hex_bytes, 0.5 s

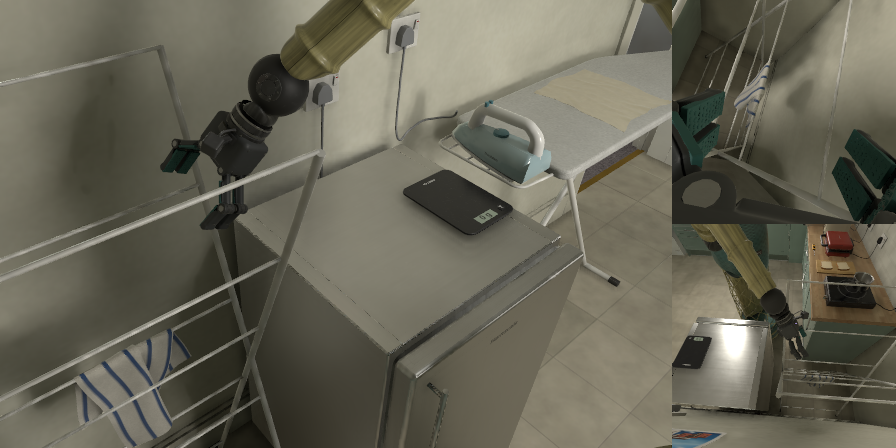R -207 543 747, -60 79 -12, -60 -35 72, 112. Camera 1672, 2 62 79, 100 -3 0

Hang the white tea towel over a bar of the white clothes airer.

8077FD7E8814800801000
